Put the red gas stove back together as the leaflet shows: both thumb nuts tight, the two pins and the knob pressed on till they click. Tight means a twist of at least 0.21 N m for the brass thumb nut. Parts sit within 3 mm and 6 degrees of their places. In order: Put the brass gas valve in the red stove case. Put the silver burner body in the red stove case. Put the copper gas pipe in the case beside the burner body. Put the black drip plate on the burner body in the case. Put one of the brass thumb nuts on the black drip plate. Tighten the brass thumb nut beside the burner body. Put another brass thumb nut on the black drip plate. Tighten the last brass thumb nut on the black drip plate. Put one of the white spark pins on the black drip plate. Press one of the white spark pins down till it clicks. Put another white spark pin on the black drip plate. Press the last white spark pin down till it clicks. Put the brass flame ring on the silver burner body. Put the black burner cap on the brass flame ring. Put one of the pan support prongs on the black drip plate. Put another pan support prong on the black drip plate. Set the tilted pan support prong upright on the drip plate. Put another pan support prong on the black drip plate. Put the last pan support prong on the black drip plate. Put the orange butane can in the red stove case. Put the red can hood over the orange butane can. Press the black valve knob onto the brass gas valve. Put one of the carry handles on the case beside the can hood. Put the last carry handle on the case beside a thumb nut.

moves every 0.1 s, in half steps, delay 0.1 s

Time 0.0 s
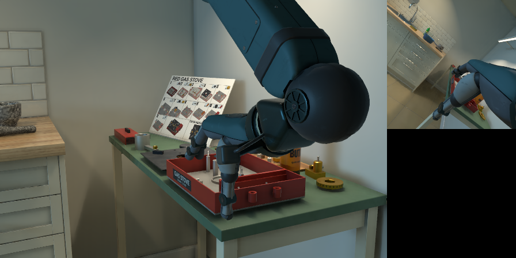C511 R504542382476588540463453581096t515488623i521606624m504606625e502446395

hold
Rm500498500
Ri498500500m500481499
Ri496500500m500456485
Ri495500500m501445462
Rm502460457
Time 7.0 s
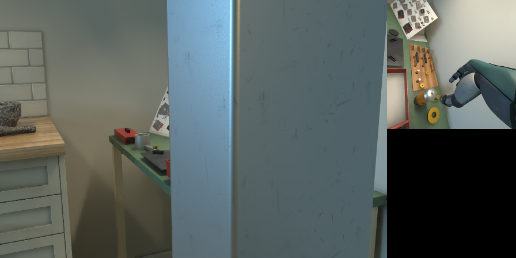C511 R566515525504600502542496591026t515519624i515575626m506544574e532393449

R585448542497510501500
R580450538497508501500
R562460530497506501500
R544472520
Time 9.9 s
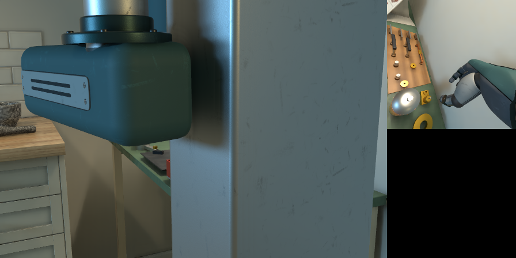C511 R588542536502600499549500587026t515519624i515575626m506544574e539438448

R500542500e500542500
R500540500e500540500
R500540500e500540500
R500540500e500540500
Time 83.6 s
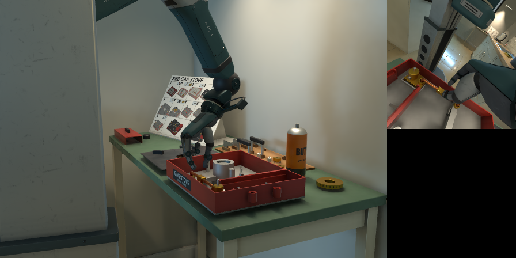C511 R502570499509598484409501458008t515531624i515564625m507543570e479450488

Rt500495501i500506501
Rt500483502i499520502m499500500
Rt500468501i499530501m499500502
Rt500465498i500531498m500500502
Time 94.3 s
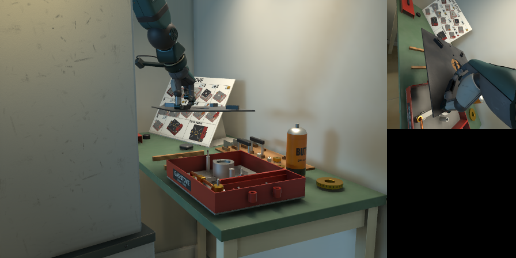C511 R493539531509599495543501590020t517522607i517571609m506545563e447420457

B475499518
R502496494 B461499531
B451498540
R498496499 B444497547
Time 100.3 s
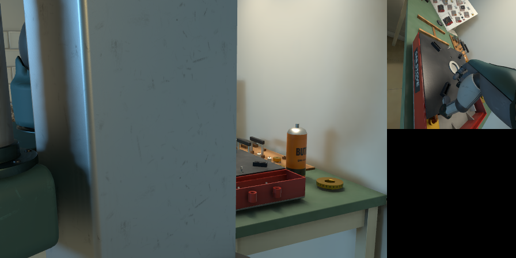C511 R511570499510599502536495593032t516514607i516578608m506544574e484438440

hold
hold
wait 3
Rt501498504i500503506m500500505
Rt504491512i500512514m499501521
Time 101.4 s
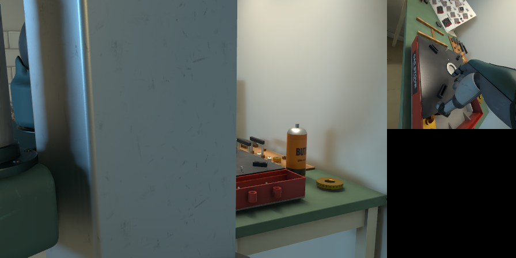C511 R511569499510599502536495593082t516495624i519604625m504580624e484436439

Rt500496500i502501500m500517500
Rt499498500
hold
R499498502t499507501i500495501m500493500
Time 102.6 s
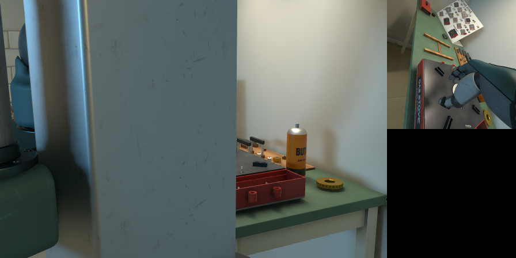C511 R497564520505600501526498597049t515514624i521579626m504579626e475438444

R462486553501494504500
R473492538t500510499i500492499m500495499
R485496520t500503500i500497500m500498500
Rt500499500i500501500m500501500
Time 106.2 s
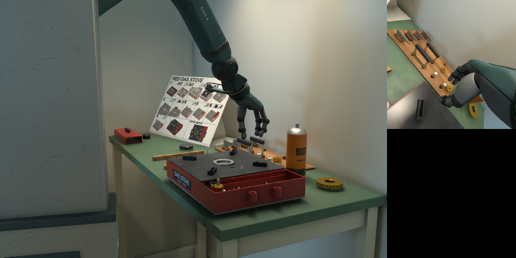C511 R546561551502600499584499555044t515517624i521576625m504576625e476440504

B521499475
R499498497 B512500486
R498498499
hold
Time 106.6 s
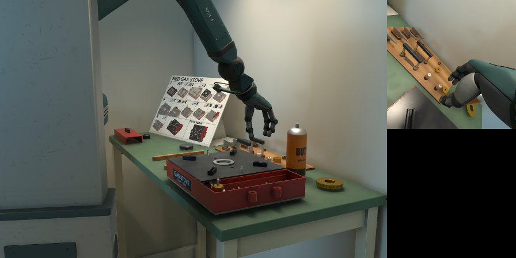C511 R550561552502600499586499551044t515517624i521576625m504576625e477440507

hold
hold
hold
hold
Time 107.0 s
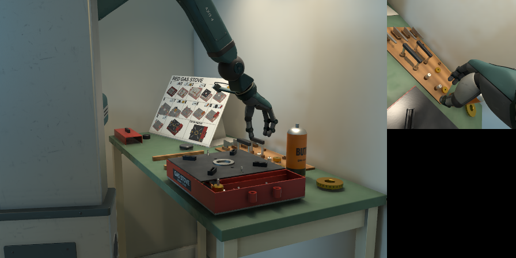C511 R550561552502600499586499551044t515517624i521576625m504576625e477440507

hold
hold
hold
R513510517
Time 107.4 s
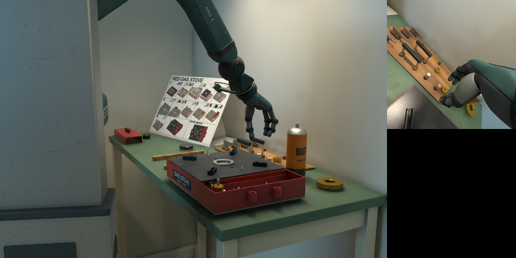C511 R550561551502600499586499551044t515517624i521576625m504576625e478440507

R529522535500498500500
R544536554499496502500
R554542568
R557544571502498501500
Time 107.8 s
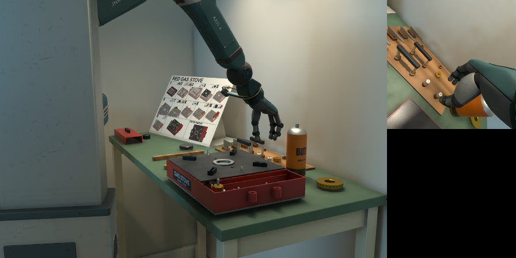C511 R559568562501600499585500553044t515517624i521576625m504576625e484452513

R554542568502498501500
R544534554502498501500
R529524539
R516512522
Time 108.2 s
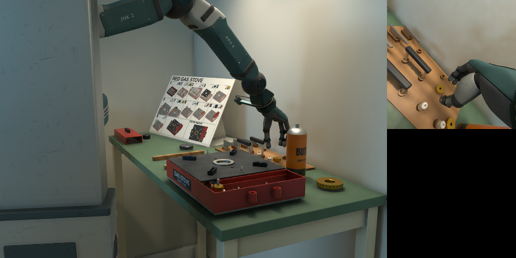C511 R568575574499600500584501554044t515517624i521576625m504576625e489467519

hold
hold
hold
hold
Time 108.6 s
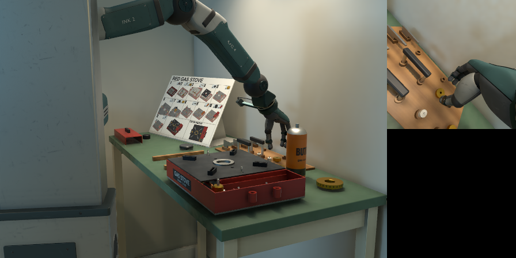C511 R569576575500600500584500554044t515517624i521576625m504576625e489468519

hold
R499500502
hold
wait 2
R501516498
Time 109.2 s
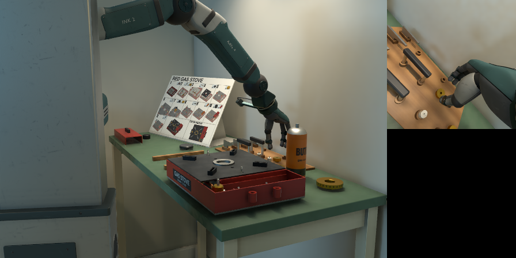C511 R569576575500600500584500554044t515517624i521576625m504576625e489468519

R501532496
R501538498
R501538498
R499534497
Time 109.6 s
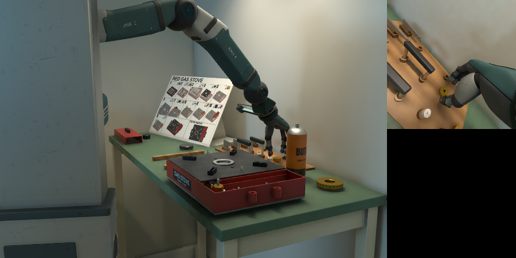C511 R569584575500600500584500554044t515517624i521576625m504576625e490474520

R500526500
R500516500
hold
hold
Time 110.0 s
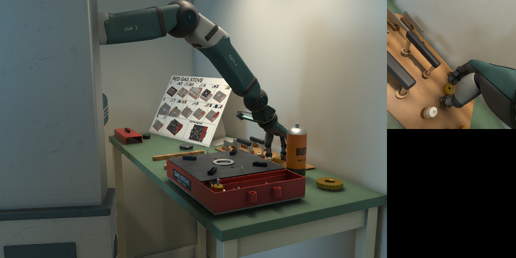C511 R569587575500600500584500554044t515517624i521576625m504576625e491477520

hold
Rt500505500i500495500m500495500
hold
Rt500505500i500495500m500495500
Rt500504500i500495500m500495500
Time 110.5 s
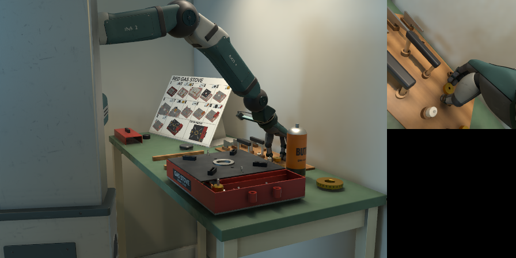C511 R569587575500600500584500554035t515522624i521571625m504572625e491477520

Rt500504500i500495500m500495500
Rt500504500i500494500m500495500
Rt500504500i500494500m500495500
Rt500504500i500494500m500495500
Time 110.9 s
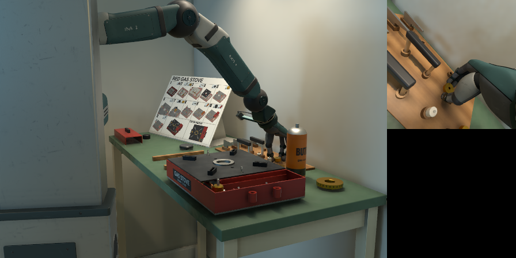C511 R569587575500600500584500554024t516526624i521565626m504565625e491477520

Rt499500500i500499500m500495500
Rm500495500
Rt500504499i500496499m500499499
Rt501511498i500492498m500499499
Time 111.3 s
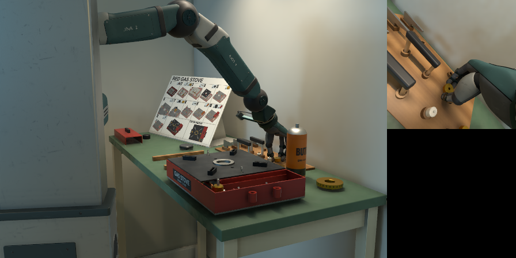C511 R569587575500600500584500554023t515525625i521564626m504562626e491477520

Rt501513497i499492498
Rt501511497i499493498m500498499
Ri499492498m500497499
R500492500t501511498
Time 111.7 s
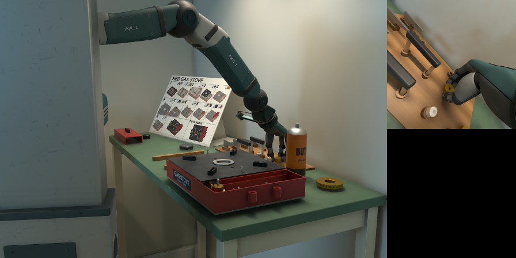C511 R569587575500600500584500554021t515527624i521563626m504562625e491477520

R500478500
R500468500i500491497
R500466500t501512497
R500476500
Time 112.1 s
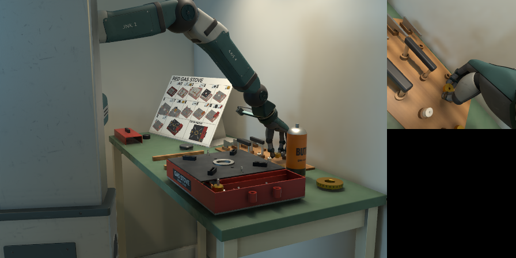C511 R569582575500600500584500554020t515527625i522562626m504562625e490472520

R500488500
Rm501496499
Ri499491497m501496498
Rt502513496
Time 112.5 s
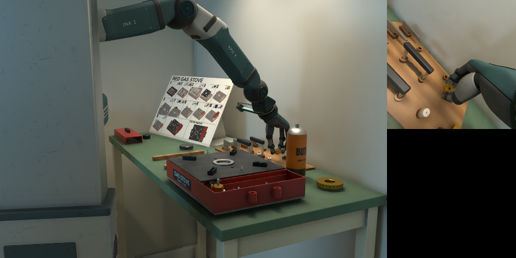C511 R569580575500600500584500554020t515527625i522562626m504562625e490471519

R500488500
R498466499t502514496i499491497
R494440492i499490497
R490422480500502500500
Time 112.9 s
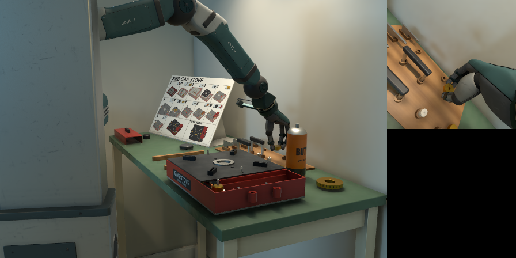C511 R569573574500600500584500554020t515527624i522562626m504562625e488466518

R478426457500504500500
R465448434499506502500
R455470418499508502500
R454488409500510500500
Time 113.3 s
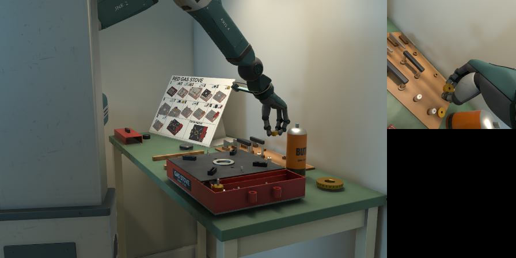C511 R562561561500600500587500550020t515527624i522562626m504562625e483449511

R452498407499510502500
R450500406499510502500
R450500406499512502500
R451502404499512502500
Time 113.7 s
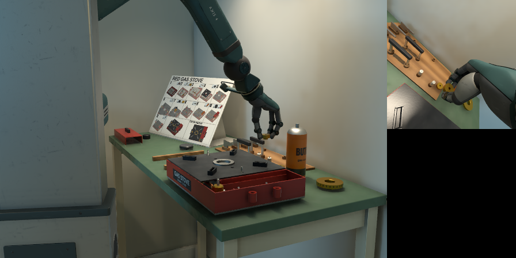C511 R551561541500600501591499542020t515527624i522562626m504562625e478438502

R453502405497512501500
R453500405497514501500
R451500404499516502500
R450500406500516500500
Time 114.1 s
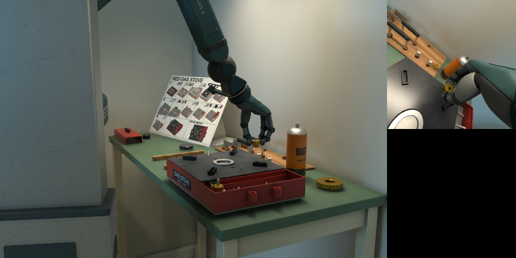C511 R541561521500600500595500532020t515527624i522562626m504562625e474431494

R452502407498516499500
R455506410497516501500
R466514428499514502500
R481528456499510502500
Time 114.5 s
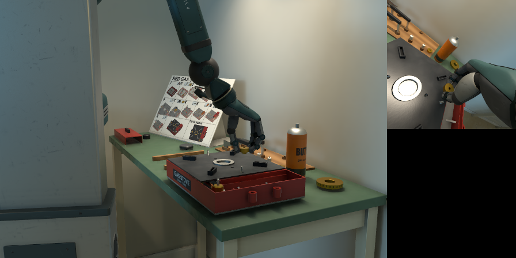C511 R531562503500600500598500521020t515527624i522562626m504562625e472428487

R492528479
R499516491
hold
hold
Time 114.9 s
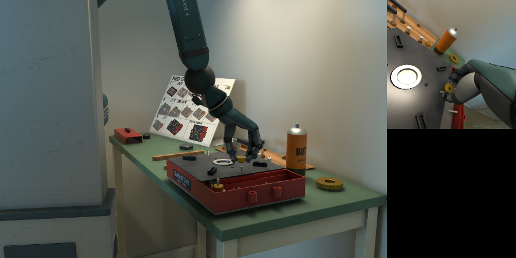C511 R530566501500600500598500519020t515527624i522562626m504562625e475430486

hold
R502512501501500498500
R502524501t503514497
R502526501
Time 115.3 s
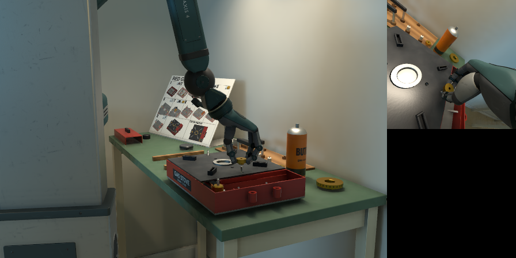C511 R530569500501600500598499519020t516527624i522562626m504562625e477432486

R500522500
R498514499
hold
R500500500
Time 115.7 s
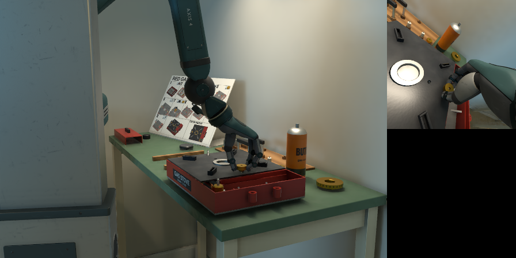C511 R530572500501600500598499519020t517527624i522562626m504562625e479435487

hold
Rt501511497i499492497m500497499
Rt500504499i500497499m500499500
Rt500499500i500501500m500501500
Rt500497500i500503500m500503500
Rt500495500i500505500m500505500
Rt500492500i500511500m500511500
Rt499496500i500508500m500508500
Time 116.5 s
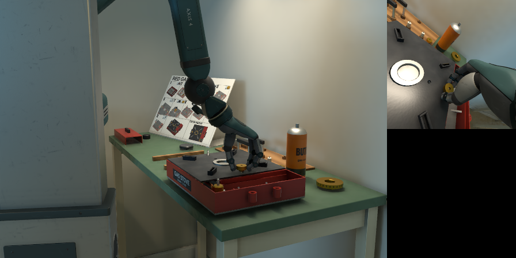C511 R530572500501600500598499519029t516523625i522567626m504566625e479435487

Rt499499500i500504500
hold
hold
R500498500
R500482500
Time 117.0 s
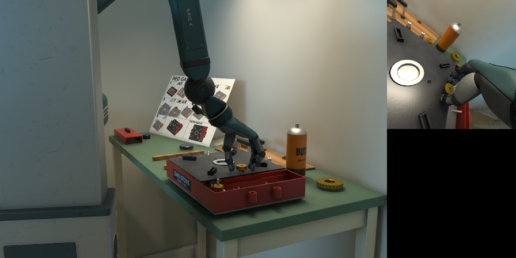C511 R530572500501600500598499519038t515520625i522573626m504573625e479434487

R500464500
R498460499
R498464499
R500478500
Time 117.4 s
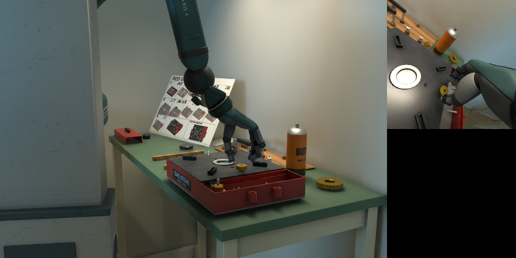C511 R530564500501600500598499519038t515520625i522573626m504573625e473429486

hold
hold
hold
R502478501498496499500t500489500i500511500m500511500
R502456501494490500500t500478500i500522500m500521500
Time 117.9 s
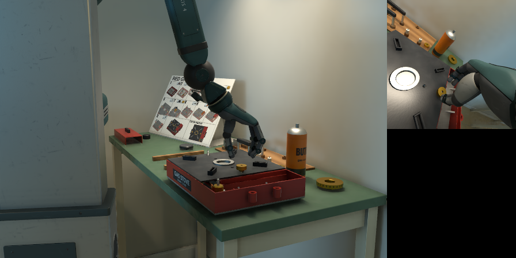C511 R530563500501600500598499519038t515520625i522573626m504573625e472428485

R501458503482476503500m500519500
R504474506473460506500
R508488507466448508500
R506496506462440507500
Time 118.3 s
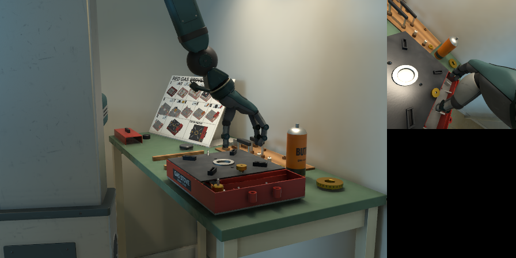C511 R531555500500599484591506541080t515499625i522595626m504594625e465423485

R504500506462438507500
R504502506464436507500
R504502506466436508500
R503502503466434508500
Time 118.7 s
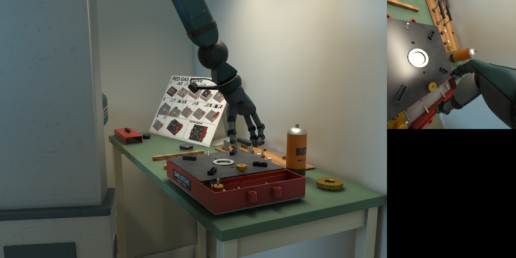C511 R533555501510591459562527574081t515498625i522595626m504594625e466424487

R501502503468434507500
R504502501470434507500
R504502501472432508500
R502502501472432510500
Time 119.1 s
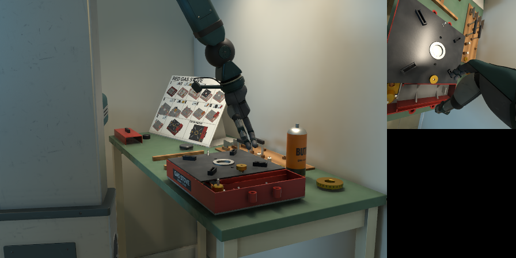C511 R534555500526581448525546585081t515498625i522595626m504594625e468425489

R503500499474432508500
R503500497476430509500
R504502495478430510500
R506502496479430512500
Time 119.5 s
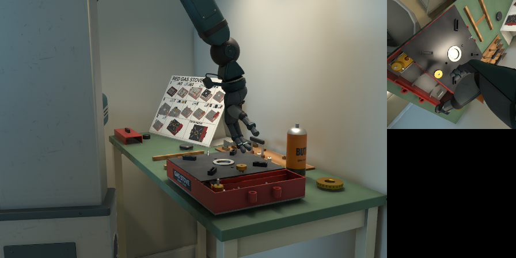C511 R535555501548574453477562575081t515498625i522595626m504594625e469427490

R506500494481430513500
R506498494484430512500
R507498492486428512500
R507498492489428513500
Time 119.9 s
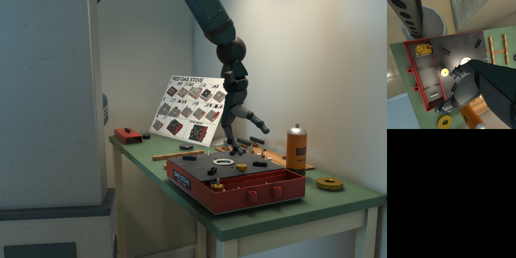C511 R537555500562573473439567543081t515498625i522595626m504594625e471428490

R506500494491434514500
R508504494494444513500
R508522496498464508500
R504538499499482504500
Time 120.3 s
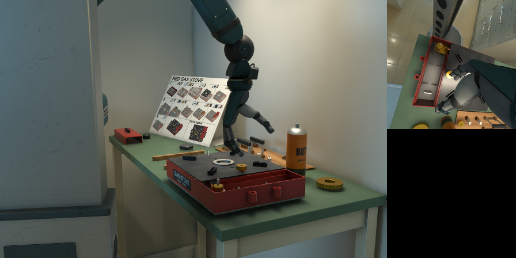C511 R539556500561579501421561500081t515498625i522595626m504594625e474431489

R502538501
R502526501
R500514500
Ri500503499
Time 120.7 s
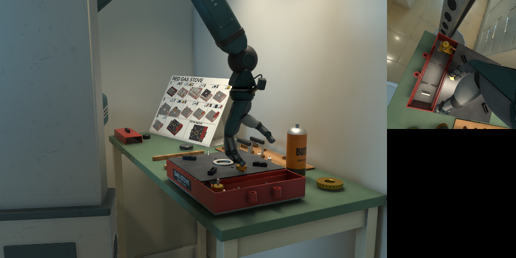C511 R539562500560580503420560496079t515498625i521591626m504594625e478434490

Ri500505499m500502500
Ri500506499
R504508499501508496500i500507499m500503500
R501508490501548496500i500508499
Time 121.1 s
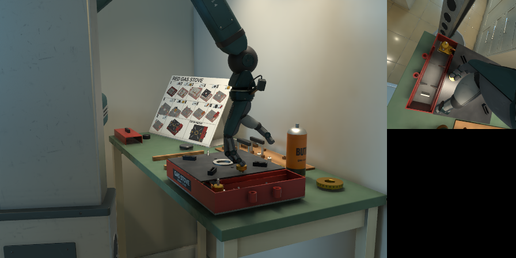C511 R538562500559581503419559496078t515498625i521590626m504593625e478434490

R498508480501590498500i500509499m500504501
R492508479501610498500i500510499
R488508479501614498500i500510499
R483510482501616498500i500511499
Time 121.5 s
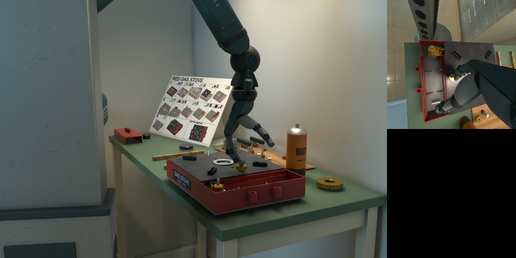C511 R537562495549580465434560545079t515498625i521591626m504594625e479434489

R480510485501616498500i500511498m500504501
R478510491501616498500i500512498
R476512496501616498500i500512497m500504500
R477512501500616500500i500513497
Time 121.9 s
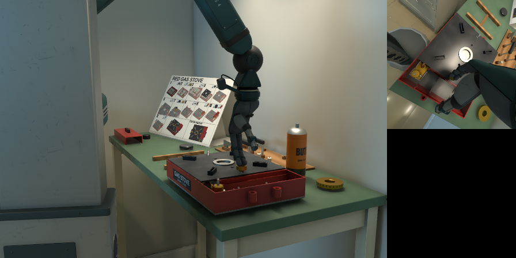C511 R531562492512580441483560578080t515498625i521592626m504594625e479435489

R477510505500616500500
R479510512500616500500i499514497
R482510517500616500500i499514497
R488510519500616500500i499515497
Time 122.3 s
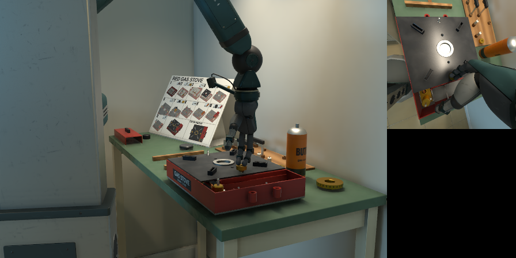C511 R524562494459580456555560558080t515498625i521592626m504594625e478434487

R493510523499616502500i499516497
R496510524499614502500i499516496
R501510523499612502500i499517496m500505501
R507510523499612502500i500518495
